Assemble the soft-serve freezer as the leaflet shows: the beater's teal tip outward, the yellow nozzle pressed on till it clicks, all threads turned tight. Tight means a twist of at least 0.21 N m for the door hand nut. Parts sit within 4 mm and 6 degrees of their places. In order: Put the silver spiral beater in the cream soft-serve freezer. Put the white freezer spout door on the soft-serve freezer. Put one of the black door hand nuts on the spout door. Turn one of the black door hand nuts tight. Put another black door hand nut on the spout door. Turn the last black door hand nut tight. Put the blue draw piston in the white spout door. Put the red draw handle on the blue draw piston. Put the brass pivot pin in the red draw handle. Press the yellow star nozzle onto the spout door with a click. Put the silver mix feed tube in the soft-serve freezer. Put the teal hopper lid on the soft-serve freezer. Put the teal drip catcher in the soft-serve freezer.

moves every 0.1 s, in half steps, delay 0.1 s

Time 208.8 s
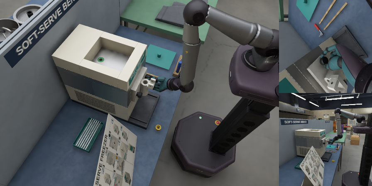C556 R527733431406503535514594531004t500533624i531560625m506545570r490542562l479541556e565623427

Rt515510498i493489495
Rt514512497i492488495
Rt515513496i492488494
Rt515514495i493487494
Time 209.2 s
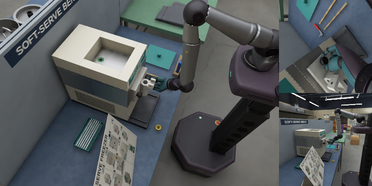C556 R527733432406503535514594531009t504530625i526563625m506545570r490542562l479541556e565623427

Rt515516495i494486494
Ri494485495
Rt513518494
Rt506501499i496501500
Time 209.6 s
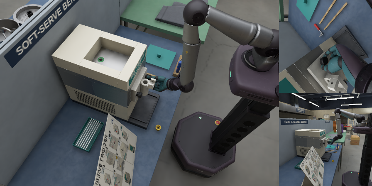C556 R527733432406503535514594531014t512526625i517566625m506545570r490542562l479541556e565623427

Rt504498499i499503500
Rt502496500i499505500
Rt499497500i501504500
Rt491499500i507501500
